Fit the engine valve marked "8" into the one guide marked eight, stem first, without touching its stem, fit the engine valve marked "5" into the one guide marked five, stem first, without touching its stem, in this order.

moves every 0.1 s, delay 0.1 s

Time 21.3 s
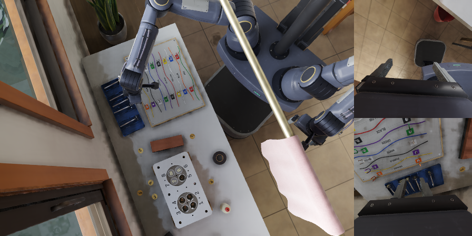C580 R454814332492600498519499402036e484748405 L623792287500600500428500570110e669692335

R482518517497481511500e500508526
R488524511497486508500e499514521
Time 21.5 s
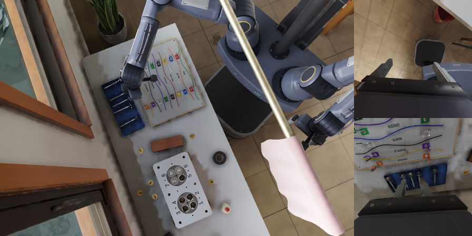C580 R449817336483598494535500406036e484748411 L623792287500600500428500570110e669692335

R494525506e498515512
R499518502499498502500
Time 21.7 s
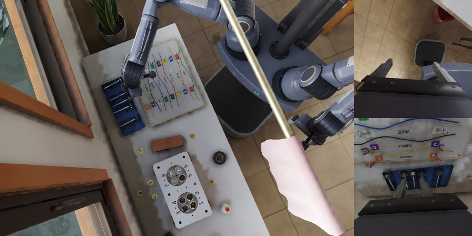C580 R447823338479597490543500410036e484750416 L623792287500600500428500570110e669692335

R501509500
hold
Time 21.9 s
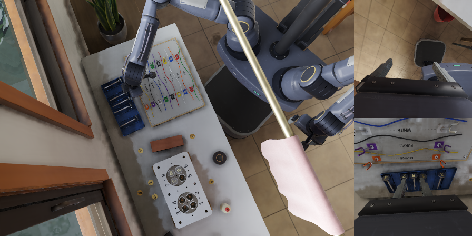C580 R447827338478597489544500410036e483753417 L623792287500600500428500570110e669691335

hold
hold
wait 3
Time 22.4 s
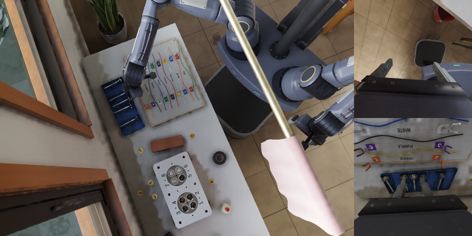C580 R447827338478597489543500410036e483753417 L623792287500600500428500570110e669692335

hold
R500507500
R500516499
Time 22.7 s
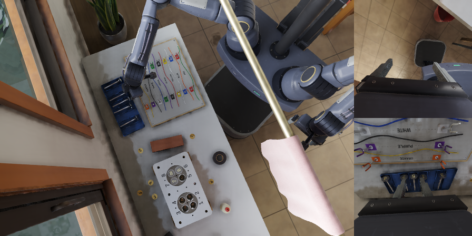C580 R447827338478597489543500410036e483753417 L623792287500600500428500570110e669692335

R500521499
R500520499
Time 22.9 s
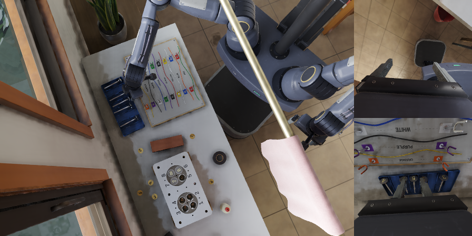C580 R446831337478597490543500410036e483755416 L623792287500600500428500570110e669692335

R500518500
R499515500e498513498
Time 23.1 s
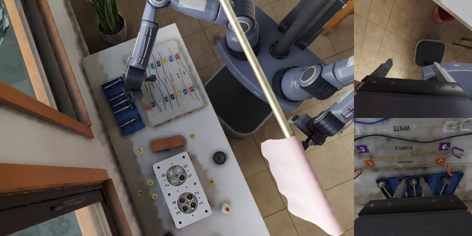C580 R446835337478597490543500410036e483757415 L623792287500600500428500570110e669692335

R497509499
R496504498
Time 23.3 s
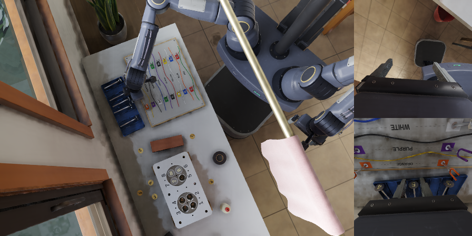C580 R446839337478597490543500410036e482759415 L623792287500600500428500570110e669692335

R495500497
R496500497
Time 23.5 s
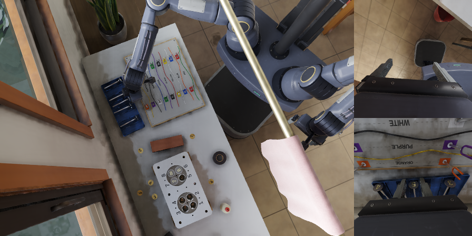C580 R445839337478597489543500410036e482761414 L623792287500600500428500570110e669692335

hold
hold
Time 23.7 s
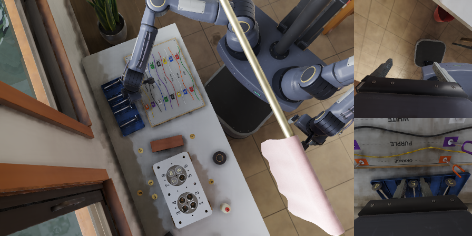C580 R444839336478597489543500410036e482761413 L623792287500600500428500570110e669692335

hold
R500499501500500500464
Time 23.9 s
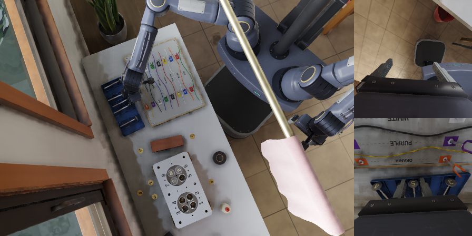C580 R443839336478597489543500410036e482761413 L623792287500600500428500570110e669692335

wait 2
R501499500
hold
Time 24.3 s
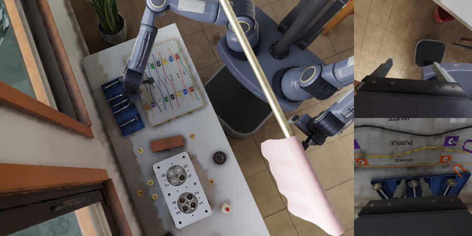C580 R443839336478597490543500410036e482761413 L623792287500600500428500570110e669692335

hold
hold
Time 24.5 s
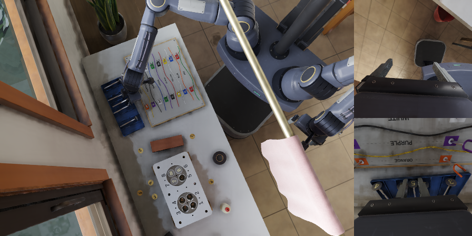C580 R443839336478597490543500410027e482761413 L623792287500600500428500570110e669692335

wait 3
R501489500
R501479500
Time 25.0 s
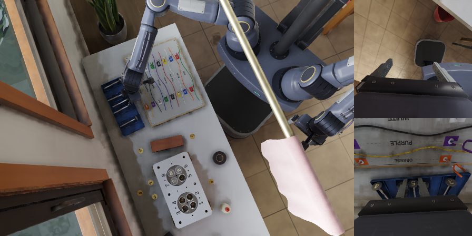C580 R443839336478597490543500410026e482761413 L623792287500600500428500570110e669692335

R503468499500501499500
R507464497501504497500e502483495
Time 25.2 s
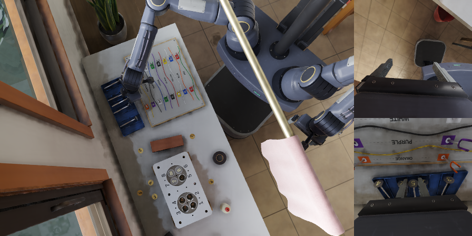C580 R443835336478597489543500410026e482759413 L623792287500600500428500570110e669692335

R516464490503511493500e501486484
R524468483504518490500
